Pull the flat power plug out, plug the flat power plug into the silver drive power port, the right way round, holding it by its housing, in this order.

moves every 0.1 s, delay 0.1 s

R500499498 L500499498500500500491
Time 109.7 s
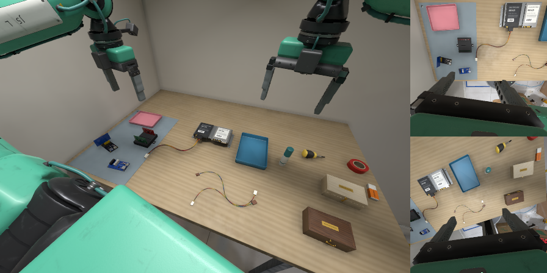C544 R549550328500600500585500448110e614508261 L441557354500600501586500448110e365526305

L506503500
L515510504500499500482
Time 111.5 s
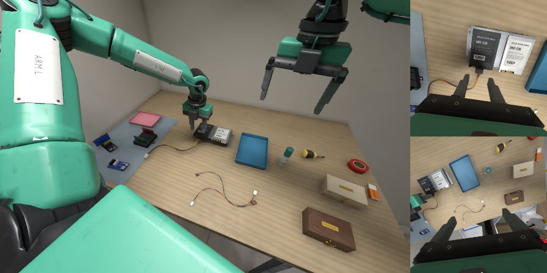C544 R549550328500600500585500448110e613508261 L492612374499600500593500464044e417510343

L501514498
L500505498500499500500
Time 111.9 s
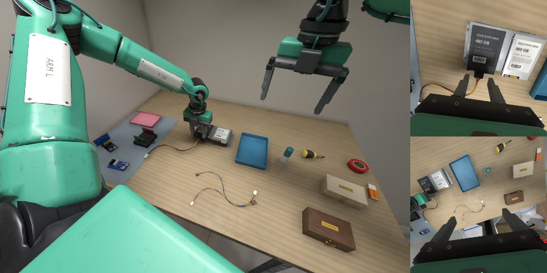C544 R549550328500600500585500448110e613508261 L492618374500600500594500466044e419513346

hold
L500502499
L500507498
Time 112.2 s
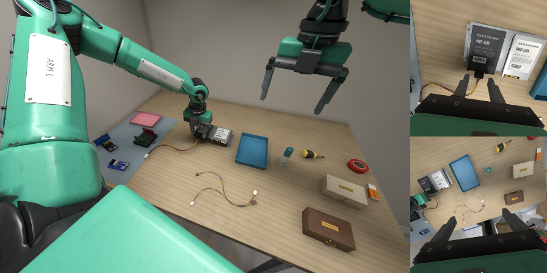C544 R549550328500600500585500448110e613508261 L492618374500600500594500465044e419513346

L500511498
L500513498
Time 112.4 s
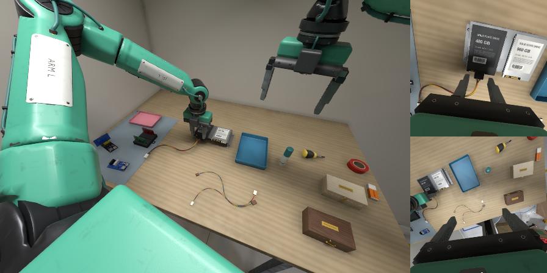C544 R549550328500600500585500448110e613508261 L492620374500600500594500465044e419513347

L500512499
L500508499
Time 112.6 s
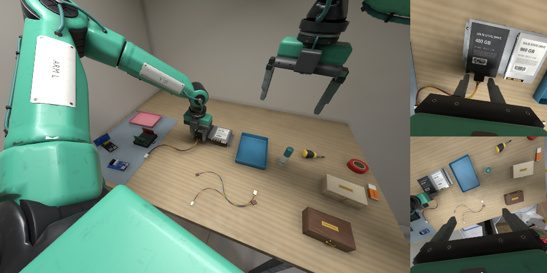C544 R549550328500600500585500448110e613508261 L492623374500600500594500465044e420514348

L500504498
hold
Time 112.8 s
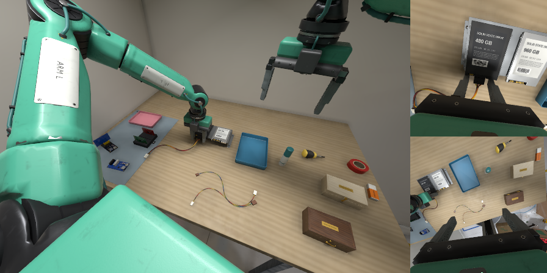C544 R549550328500600500585500448110e613508261 L492625374500600500594500465044e421515348

hold
L501498499500501500460
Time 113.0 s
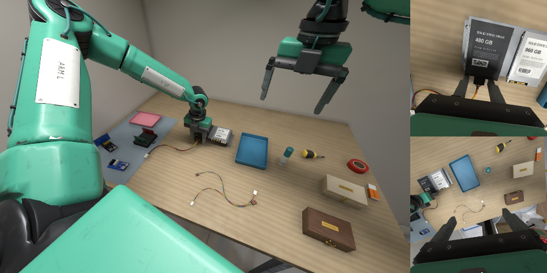C544 R549550328500600500585500448110e613508261 L492625373500600500594500465044e421515348

L501498499500501500460
L500499499500500500471
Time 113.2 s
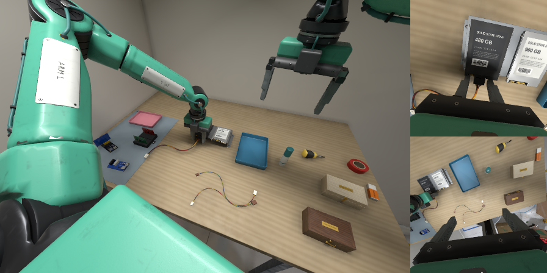C544 R549550328500600500585500448110e613508261 L492625374500600500594500465029e421516348

hold
hold
hold
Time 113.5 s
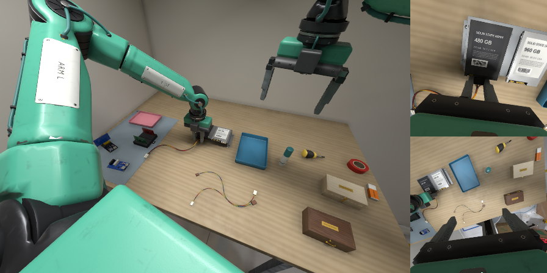C544 R549550328500600500585500448110e613508261 L492625374500600500594500465023e421516348

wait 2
L499499497
L498499495
L497499491
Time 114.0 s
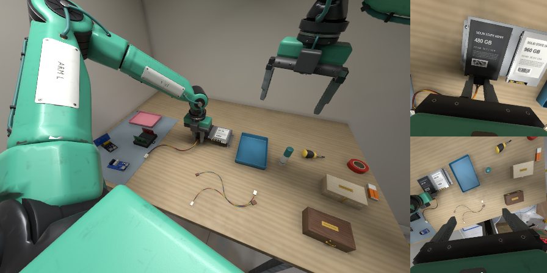C544 R549550328500600500585500448110e613508261 L492625373500600500594500465023e421515348

L496499488
L498499486
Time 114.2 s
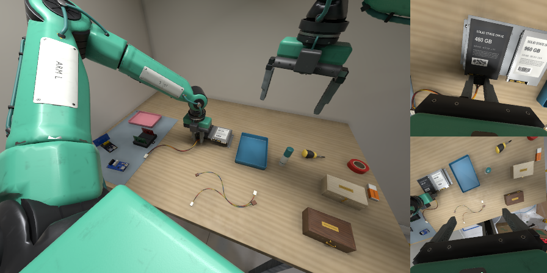C544 R549550328500600500585500448110e613508261 L491625372500600500594500465023e420515347

L502499488500500500500
L511499490
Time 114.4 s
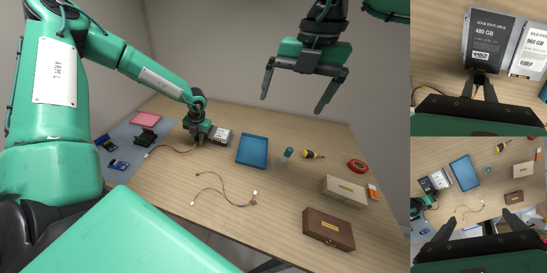C544 R549550328500600500585500448110e613508261 L491625370500600500594500465023e420515348

L519499490e513505507
L526499489e515510510
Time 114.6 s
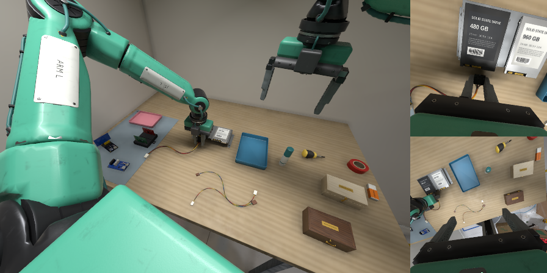C544 R549550328500600500585500448110e614508261 L493625368500600500594500465023e422514348

L529499488e523506509
L530499489e525505508
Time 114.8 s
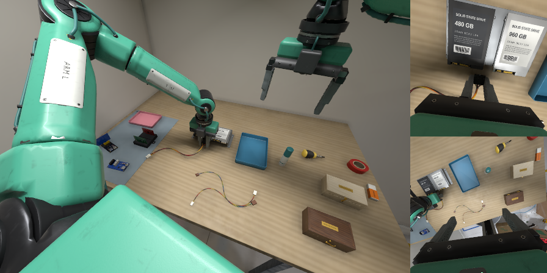C544 R549550328500600500585500448110e613508261 L500626365500600500594500465023e425516350

L529498491e519511509
L522498496e514511508
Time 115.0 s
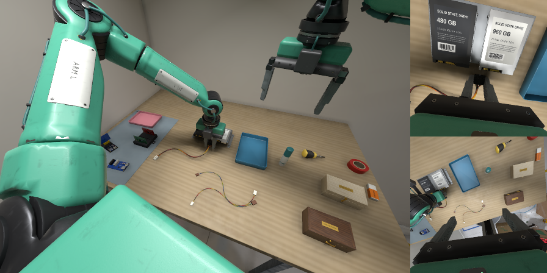C544 R549550328500600500585500448110e613508261 L506625363500600500594500465023e430516351

L515499499e512506505
L508499499
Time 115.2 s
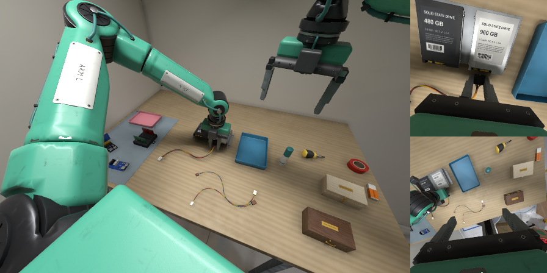C544 R549550328500600500585500448110e613508261 L511625363500600500594500465023e433519353

hold
hold
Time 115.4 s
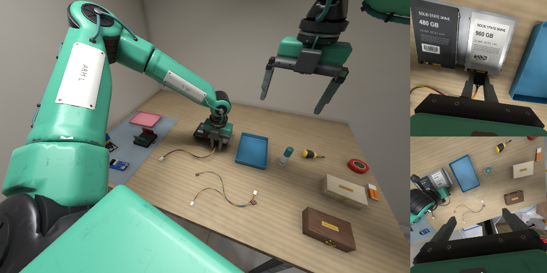C544 R549550328500600500585500448110e613508261 L512625363500600500594500465023e435519353

L500499499
hold
hold
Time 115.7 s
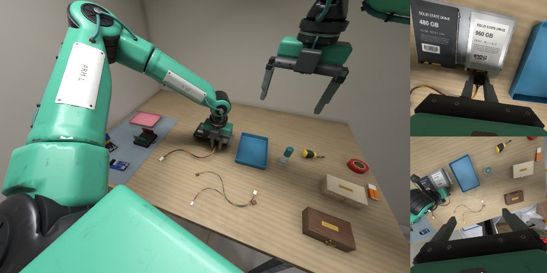C544 R549550328500600500585500448110e613508261 L512625363500600500594500465023e435519353

hold
L500498498
hold
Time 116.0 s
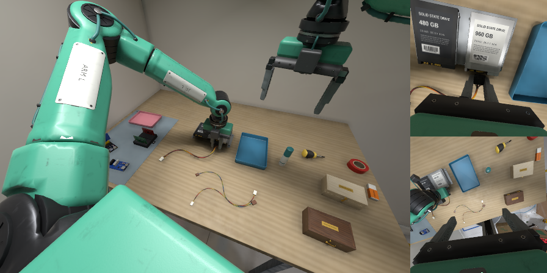C544 R549550328500600500585500448110e613508261 L512625363500600500594500465023e435519353

hold
hold
L500499500
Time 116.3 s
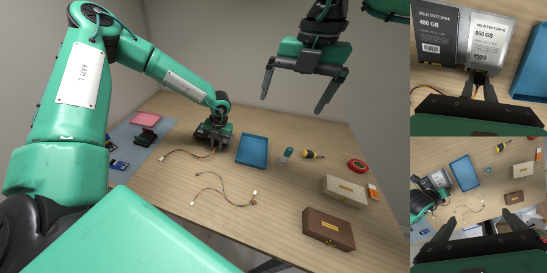C544 R549550328500600500585500448110e613508261 L512625363500600500594500465023e435519353

L501499501
L501499502
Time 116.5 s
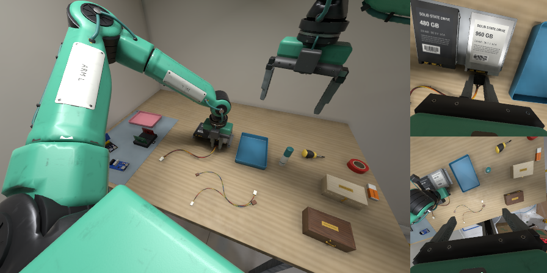C544 R549550328500600500585500448110e613508261 L512625363500600500594500465023e435519353

L502499503
L502499503
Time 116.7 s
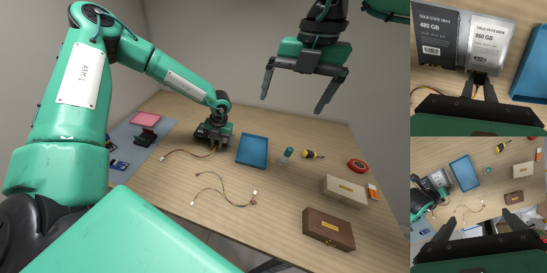C544 R549550328500600500585500448110e613508261 L512625364500600500594500465023e435519353

L502498504
L503498505
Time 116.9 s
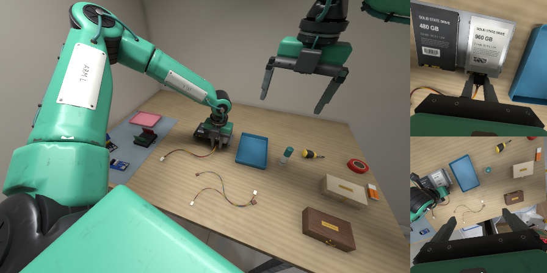C544 R549550328500600500585500448110e613508261 L513625365500600499594500465023e436519354

L503498507
L504499508
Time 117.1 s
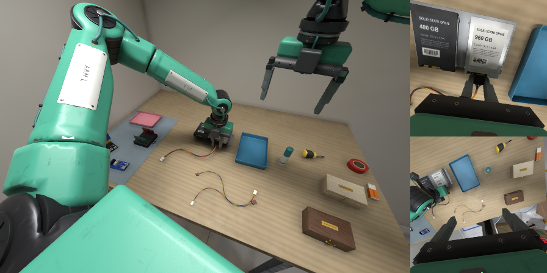C544 R549550328500600500585500448110e613508262 L513625365500600499594500465023e436520354

L504499509
L504499509
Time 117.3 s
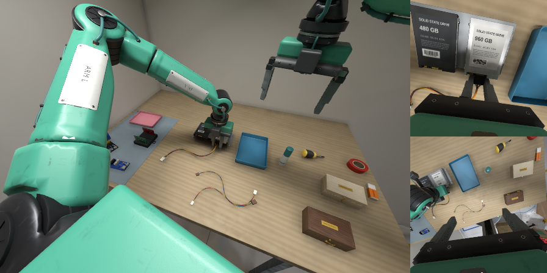C544 R549550328500600500585500448110e613508262 L513625366499600498594500465023e437520355

hold
L503499507
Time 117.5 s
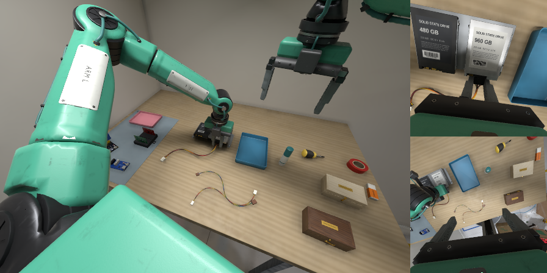C544 R549550329500600500585500448110e613508262 L513625367499600498594500465023e437520355

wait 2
L502499504
L501499501
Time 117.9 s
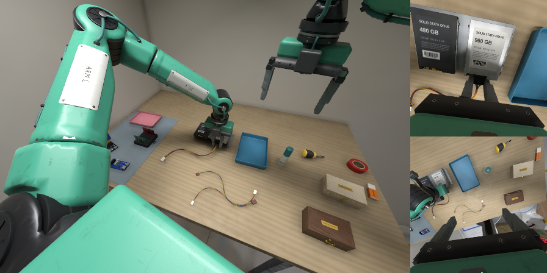C544 R549550329500600500585500448110e613508262 L513625367499600498594500465023e437520355

L500498499
L500498498
